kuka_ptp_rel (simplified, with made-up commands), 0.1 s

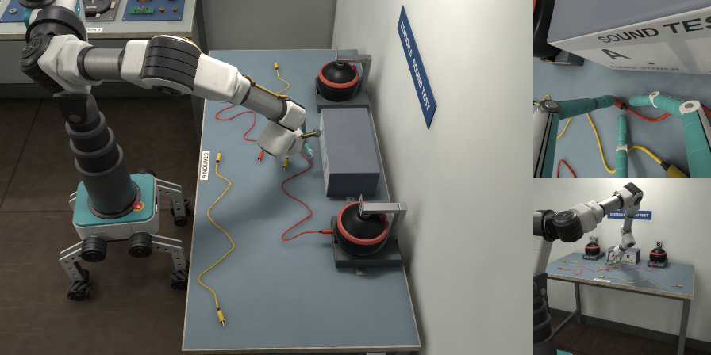R joints -56 146 21 89 -155 -24 76, 667 -179 16, 36 61 -71, -36 -61 -71, 23, tips 0 -18 200, 15 9 199, -16 9 199. Torso joints 292. Base. Camera 443 -1214 1128, 7 63 -77, 99 -11 0

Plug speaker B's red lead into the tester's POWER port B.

PTP_REL {A1 1.54, A2 0.03, A3 -0.75, A4 1.04, A5 0.34, A6 0.07, A7 0.37}
GRIP(11.1)
SET_thumb({thumb_x 0.0, thumb_y 4.6, thumb_z -1.5})
SET_index({index_x -5.8, index_y -3.4, index_z -2.4})
SET_middle({middle_x 5.8, middle_y -3.4, middle_z -2.4})
